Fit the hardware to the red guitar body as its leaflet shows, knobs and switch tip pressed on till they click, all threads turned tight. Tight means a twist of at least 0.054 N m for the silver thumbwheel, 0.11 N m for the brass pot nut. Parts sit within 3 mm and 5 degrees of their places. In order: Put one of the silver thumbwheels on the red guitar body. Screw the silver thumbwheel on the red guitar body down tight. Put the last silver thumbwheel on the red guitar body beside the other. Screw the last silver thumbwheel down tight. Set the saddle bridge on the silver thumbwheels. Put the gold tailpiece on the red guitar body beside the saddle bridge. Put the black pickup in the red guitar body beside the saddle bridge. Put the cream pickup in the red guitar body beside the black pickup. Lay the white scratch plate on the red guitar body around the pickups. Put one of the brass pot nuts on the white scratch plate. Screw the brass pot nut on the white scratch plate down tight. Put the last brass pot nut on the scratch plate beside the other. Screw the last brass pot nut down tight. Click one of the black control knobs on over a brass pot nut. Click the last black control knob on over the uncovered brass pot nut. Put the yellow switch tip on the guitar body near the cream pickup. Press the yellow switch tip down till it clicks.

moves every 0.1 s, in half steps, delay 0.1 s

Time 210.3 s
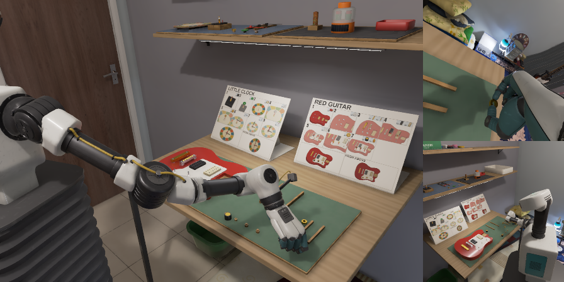C525 R548674430500600500555500416006t518532607i518560608m507545563r490543556l478541551e458613424

hold
R503480497
R502454501499500502500
R495434515501492509500
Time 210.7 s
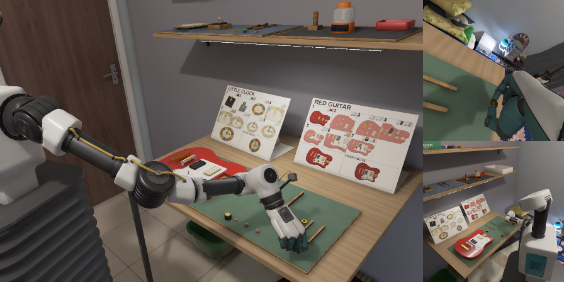C525 R548672430500600500554500416006t518532607i518560608m507545563r490543556l478541551e459612423

R482426532504480518500
R467426556504464529500
R453436577505454538500
R445450587508446541500
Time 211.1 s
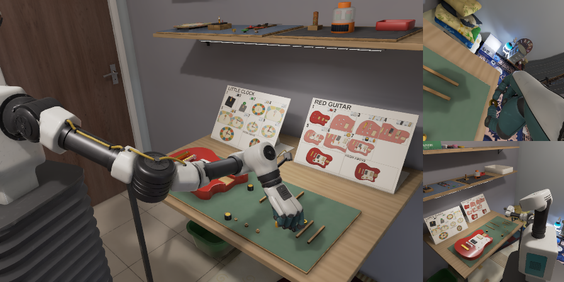C525 R543657437489599501565508425006t518532607i518560608m507545563r490543556l478541551e462599413

R443464586509442539500
R442480583512440538500
R440492583512438536500
R441500581514438533500
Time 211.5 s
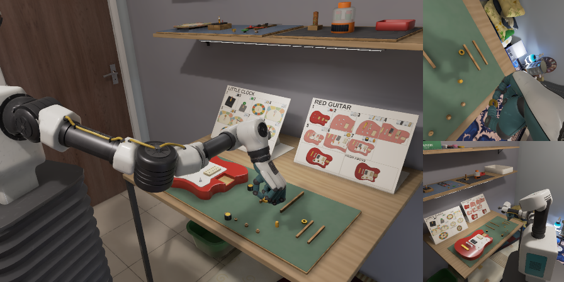C525 R530648455462592495584532457006t518532607i518560608m507545563r490543556l478541551e465595414

R440504578515436529500
R440504576516436527500
R442504573516436525500
R443504571518436521500
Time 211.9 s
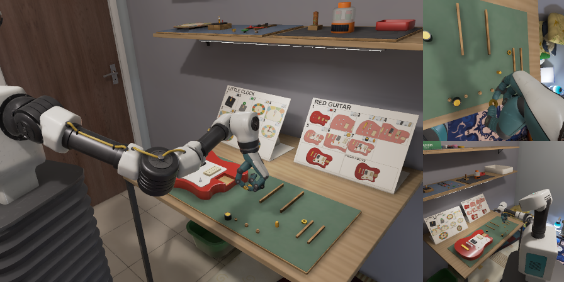C525 R517647473448583482585553501006t518532607i518560608m507545563r490543556l478541551e464603422

R445504565518438519500
R447504564521436518500
R447504564522434516500
R448504562523436513500
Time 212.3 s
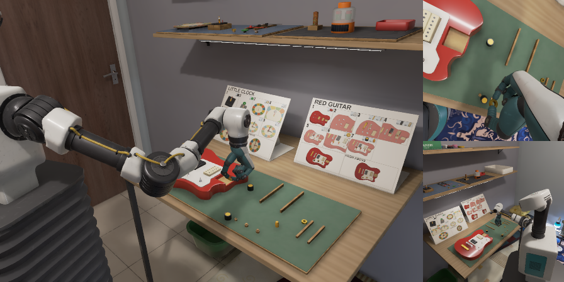C525 R505647488448579468565561545006t518532607i518560608m507545563r490543556l478541551e462610431

R449502558524436511500
R450502556526436510500
R452502555527436508500
R453502553528436506500
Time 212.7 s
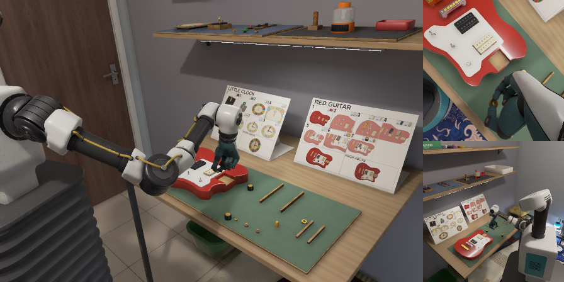C525 R495647501459581459530555578006t517532607i518560608m507545563r490543556l478541551e459615440

R453502553528436506500
R456502552528438504500
R456502550531438503500
R457500548534438500500
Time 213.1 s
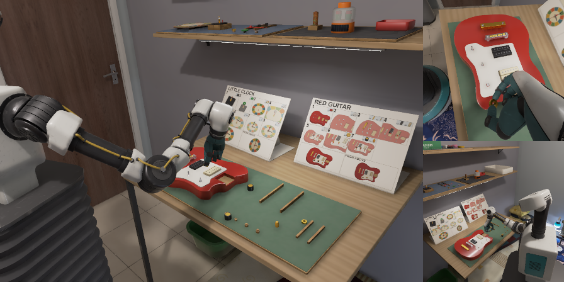C525 R485647514476588460486538592006t517532607i518560608m507545563r490543556l478541551e455619449

R457500548534440500500
R458502546535442498500
R458506546535440498500
R459516543536444496500
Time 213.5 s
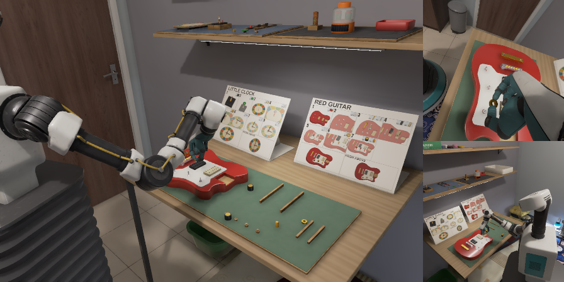C525 R476647526491597476446516583005t517532607i518560608m507545563r490543556l478541551e451622456

R462532540534448495500
R471552528525462496500
R482564515515476499500
R492560504508490501500
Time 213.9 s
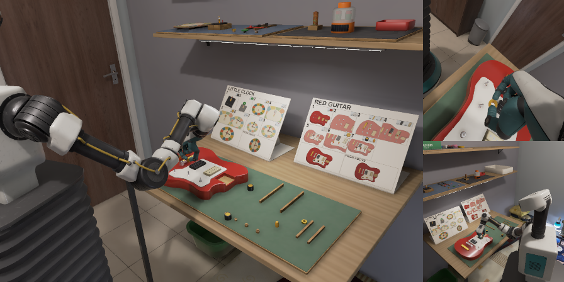C525 R468653536500600496420502560005t518532606i518560608m507545563r490543556l478541551e446626461

R501544498504496499500
R501526496
hold
R501502496500502500500
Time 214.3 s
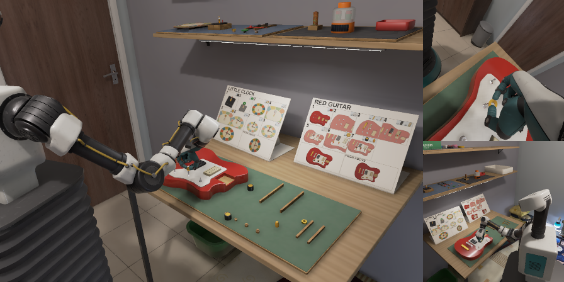C525 R467663537500600500416500555005t518532606i518560608m507545563r490543556l478541551e443629462

hold
R502502494
R501504492
R497506490
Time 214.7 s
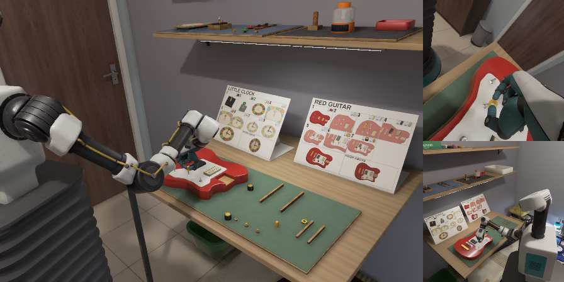C525 R467663537500600500417500556005t518532606i518560608m507545563r490543556l478541551e443629462

R498508493
R499510496
R501512496
R501514496
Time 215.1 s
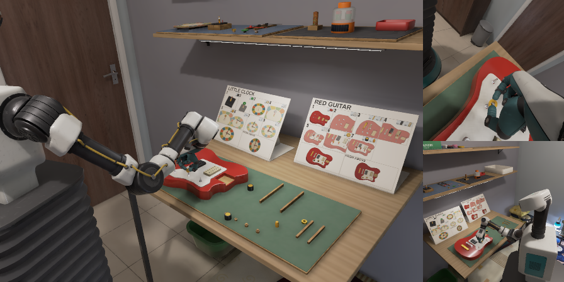C525 R467664536500600500417500556005t518532606i518560608m507545563r490543556l478541551e443629461

R501514496
R499512496
R499512496
R501512496
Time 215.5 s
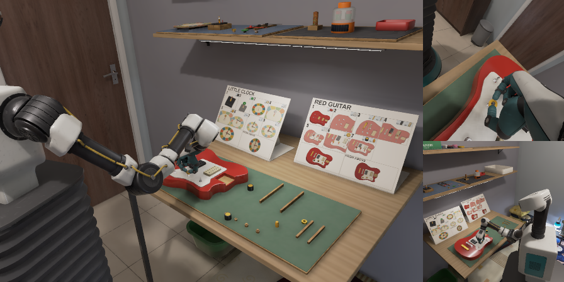C525 R467666536500600500417500556005t518532606i518560608m507545563r490543556l478541551e442630461

R501512496
R501512496
hold
R499500496t501506498i501493497
